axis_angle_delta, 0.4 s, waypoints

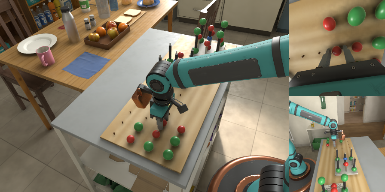R 520 20 27, 0 0 -100, 0 100 0, 39. Camera 288 502 689, 39 -61 -69, -88 -47 -7

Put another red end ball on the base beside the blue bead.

position: 0.0 0.0 0.8; rotation: 0.98 -0.05 0.20 0.1; gripper: 1.8
